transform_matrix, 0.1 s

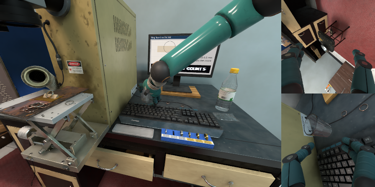R 596 -376 816, 65 -28 -70, -75 -35 -56, 72, tips 0 -46 146, 12 44 146, -12 44 146. L 94 322 613, 82 -8 -57, -41 61 -68, 126, tips 0 75 145, 12 -74 147, -12 -74 147. Base. Head -34 23. Camera 184 -52 1055, 76 -52 -39, -57 -82 0
right matrix: 0.090 -0.751 0.654 0.596 -0.896 -0.348 -0.276 -0.376 0.435 -0.561 -0.704 0.816; gripper: 0.072; thumb: 0.000 -0.046 0.146; index: 0.012 0.044 0.146; middle: -0.012 0.044 0.146
left matrix: -0.395 -0.414 0.820 0.094 -0.792 0.605 -0.076 0.322 -0.465 -0.680 -0.567 0.613; gripper: 0.126; thumb: 0.000 0.075 0.145; index: 0.012 -0.074 0.147; middle: -0.012 -0.074 0.147
base: 0.000 0.000 0.000
head: -0.601 0.400

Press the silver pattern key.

right matrix: 0.086 -0.753 0.653 0.596 -0.896 -0.344 -0.279 -0.376 0.435 -0.561 -0.704 0.822
